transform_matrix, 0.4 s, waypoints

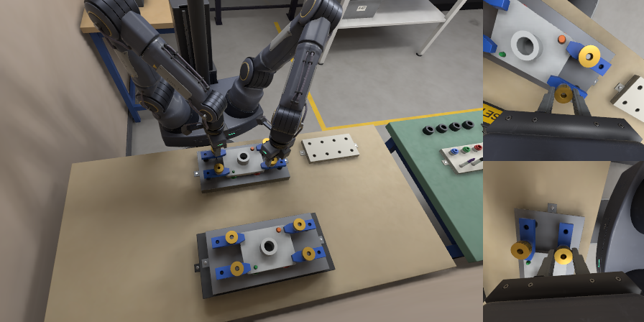R 309 -48 100, 0 0 -100, -100 -6 0, 32. L 417 134 100, 0 0 -100, -30 95 0, 33. Base. Camera 769 -155 833, -45 21 -87, 34 94 6
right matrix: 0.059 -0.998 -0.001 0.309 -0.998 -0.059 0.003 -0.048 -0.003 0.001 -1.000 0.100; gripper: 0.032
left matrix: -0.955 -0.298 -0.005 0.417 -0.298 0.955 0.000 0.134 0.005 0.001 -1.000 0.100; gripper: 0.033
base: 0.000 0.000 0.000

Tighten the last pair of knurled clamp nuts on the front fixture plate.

right matrix: 0.139 -0.990 -0.003 0.309 -0.990 -0.139 0.002 -0.047 -0.003 0.002 -1.000 0.100; gripper: 0.044
left matrix: -0.928 -0.371 -0.006 0.416 -0.371 0.928 -0.001 0.135 0.006 0.002 -1.000 0.099; gripper: 0.048
base: 0.000 0.000 0.001
